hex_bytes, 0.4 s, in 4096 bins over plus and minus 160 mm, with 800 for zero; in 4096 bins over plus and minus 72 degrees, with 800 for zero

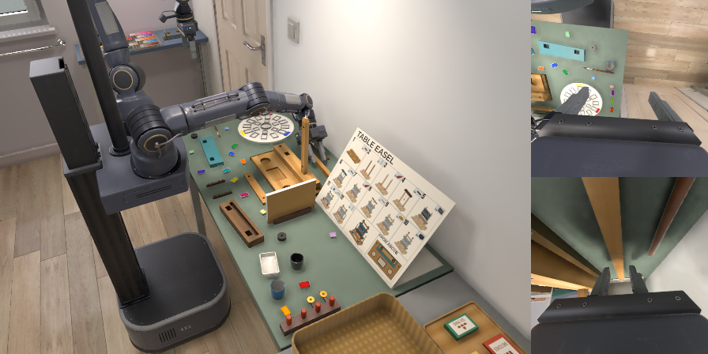R 170 880 1225, 26 70 -66, 93 0 36, 34. L -333 580 1597, 0 100 0, -41 0 91, 110. Base. Camera 911, -2 62 79, 100 4 0

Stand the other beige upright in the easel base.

84C7FF88C7FF805802B0F800800800800800800000800800800
